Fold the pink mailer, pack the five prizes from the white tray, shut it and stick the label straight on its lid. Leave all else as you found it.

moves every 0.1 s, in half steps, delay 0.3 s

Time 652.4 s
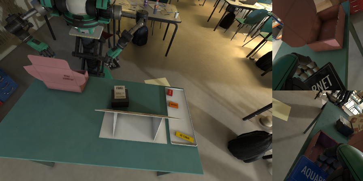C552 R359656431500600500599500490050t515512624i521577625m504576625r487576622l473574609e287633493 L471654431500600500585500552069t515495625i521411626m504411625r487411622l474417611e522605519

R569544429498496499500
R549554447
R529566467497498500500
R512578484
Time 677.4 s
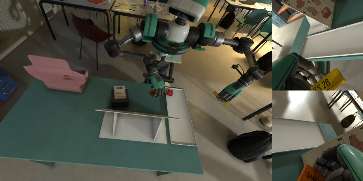C552 R549656371500600500564500423035t514518624i521568626m504568625r488567622l473564610e471632442 L661654370500600501586500551025t515474624i521434626m504435625r488436622l473438609e711605458

B493471500
B491467500
B491463500
R499498502 B490460500
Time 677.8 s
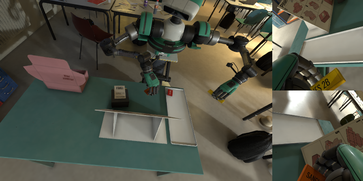C552 R540656374500600500564500423035t514518624i521568626m504568625r488567622l473564610e462632445 L652654373500600500586500551025t515474624i521434626m504435625r488436622l473438609e703605461

Rt502522495 B489457499
B488454499
B488451500
B487449500
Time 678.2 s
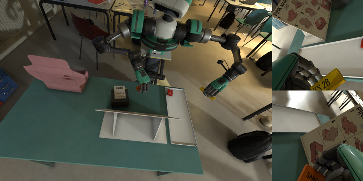C552 R525656379500600500564500423035t514518624i521568626m504568625r488567622l473564610e448632449 L637654378500600500586500551025t515474624i521434626m504435625r488436622l473438609e688605466

B486447500
B486445500
B486442500
B485441500
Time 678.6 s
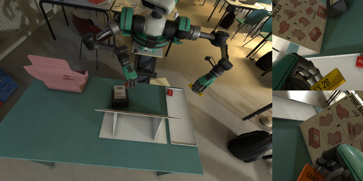C552 R505656385500600500564500423035t515518624i521568626m504568625r488567621l473564610e428632456 L617654385500600500586500551025t515474624i521434626m504435625r488436622l473438609e668605473

B484440500
B484439499
B484438499
B484438500
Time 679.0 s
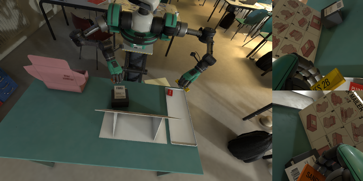C552 R482656393500600500564500423035t515518624i521568626m504568625r488567621l473564610e405632464 L594654392500600500586500551025t515474624i521434626m504435625r488436622l473438609e645605480

B485437500
B485437500
B484438500
B484439500
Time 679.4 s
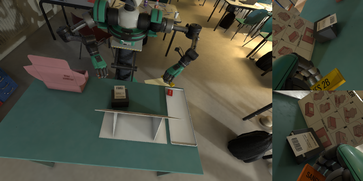C552 R457656402500600500564500423035t515518624i521568626m504568625r488567621l473564610e380632473 L569654401500600500586500551025t515474624i521434626m504435625r488436622l473438609e620605489

B485439499
B485440500
B485442500
B486444500
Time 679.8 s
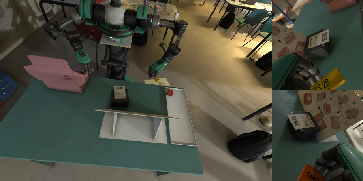C552 R431656410500600500564500423035t515518624i521568626m504568625r488567621l473564610e354632481 L543654410500600500586500551025t515474624i521434626m504435625r488436622l473438609e594605497

B486446499
B487448500
B487451500
B488453500
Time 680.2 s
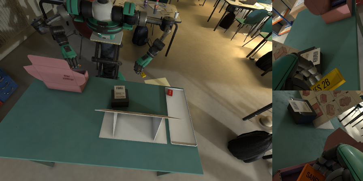C552 R407656418500600500563500423035t515518624i521568626m504568625r488567621l473564610e330632489 L519654417500600500586500551025t515474624i521434626m504435625r488436622l473438609e571605505

B489456499
B490459500
B490463500
B491466500
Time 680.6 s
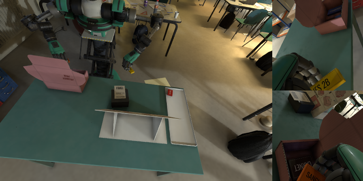C552 R387656425500600500563500423035t515518624i521568626m504568625r488567621l473564610e310632496 L499654424500600500586500551025t515474624i521434626m504435625r488436622l473438609e550605512

L502500501499500502500 B493469500
B494473500
B494477500
B495481500
